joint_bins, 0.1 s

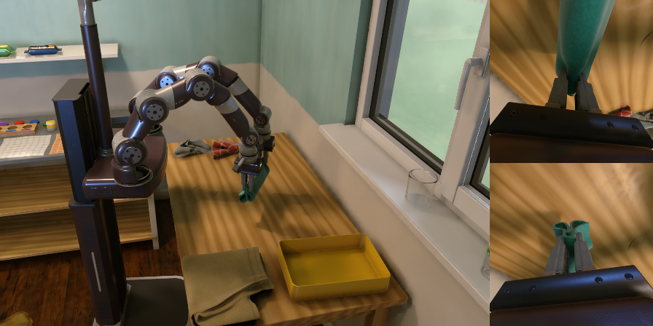R joints -16 32 25 90 4 32 -56, 462 -65 175, 1 4 -100, -93 37 0, 16. L joints -10 46 15 77 -12 41 88, 540 137 173, 4 13 -99, -93 37 1, 18. Torso joints 743. Base. Camera 335 -1484 1074, 7 87 -49, 100 -7 1

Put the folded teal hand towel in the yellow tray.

128 128 128 128 128 128 127 21 128 128 128 128 128 128 128 26 128 143 117 117
